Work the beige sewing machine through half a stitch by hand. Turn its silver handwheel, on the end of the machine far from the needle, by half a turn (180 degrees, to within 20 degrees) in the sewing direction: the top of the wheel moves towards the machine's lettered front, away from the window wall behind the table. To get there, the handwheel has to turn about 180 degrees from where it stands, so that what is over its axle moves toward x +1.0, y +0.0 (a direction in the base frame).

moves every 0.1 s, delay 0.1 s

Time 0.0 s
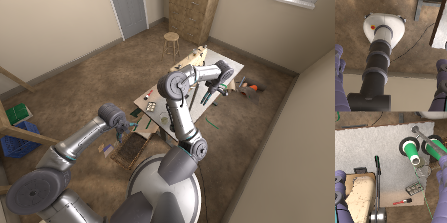C560 R551618337500600500432500427083t500450596i508549597m492549597e502569311 L453623291500600500568500573083t500550596i508451597m492451597e424580243

hold
Rt500498499i500502499m500502499
Rt500491495i500509495m500509495
Rt500483489i500517489m500517489
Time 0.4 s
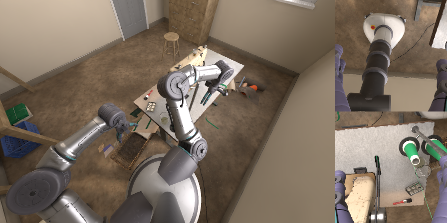C560 R551618337500600500432500427083t500450596i508549597m492549597e502569311 L453623291500600500568500573083t500550596i508451597m492451597e424580243

Rt500480485i500521485m500521485
Rt500485487i500516487m500516487
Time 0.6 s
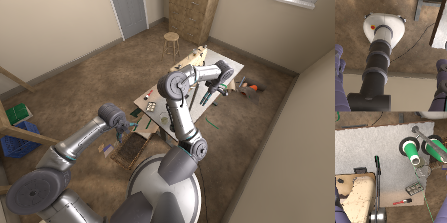C560 R551618337500600500432500427083t500438589i508560591m492560591e502569311 L453623291500600500568500573083t500550596i508451597m492451597e424580243

hold
hold
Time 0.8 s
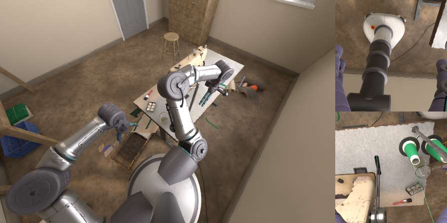C560 R551618337500600500432500427083t500429581i508571582m492571582e502569311 L453623291500600500568500573083t500550596i508451597m492451597e424580243

hold
R501498501500499500500
R503487509503494498500t500503503i500499501m500499501
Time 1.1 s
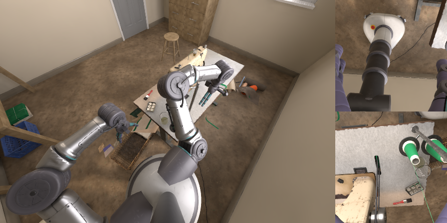C560 R551618337500600500432500427083t500427579i508570583m492570583e502569311 L453623291500600500568500573083t500550596i508451597m492451597e424580243

R504475518505487495500t500507506i500496503m500496503
R504465525506480492500t500510508i500492505m500492505
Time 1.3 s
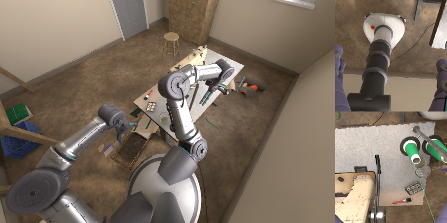C560 R552616339501600502435502424083t500428579i508570583m492570583e503568311 L453623291500600500568500573083t500550596i508451597m492451597e424581243

R502459529506476490500t500510508i500493505m500493505
R497459529505475488500t500502502
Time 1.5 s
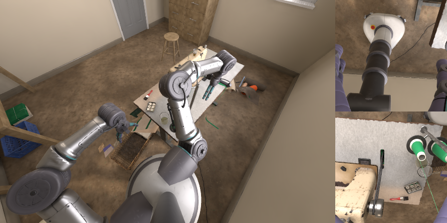C560 R552611343505600506443507418083t500432583i508567586m492567586e504567310 L453623291500600500568500573083t500550596i508451597m492451597e424581244

R492462528504475487500t500501501i500500499m500500499
R487466526503476486500t500502501i500498501m500498501
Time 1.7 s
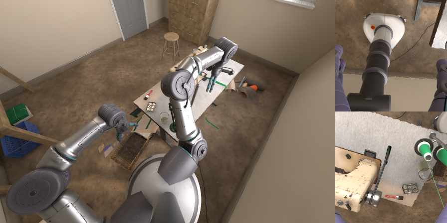C560 R553601349512599512461515409083t500437588i508562589m492562589e505566309 L453623291500600500568500573083t500550596i508451597m492451597e424581244

R482470524502477484500t500499500i500497502m500497502
R476474524501478482500t500506504i500491505m500491505
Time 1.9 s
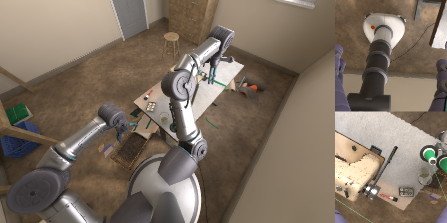C560 R550591357521596518485522403083t500437588i508561589m492561589e505565309 L453623291500600500568500573083t500550596i508451597m492451597e424581244

R471479524501479481500t500501501i500499501m500499501
R464487525501480480500
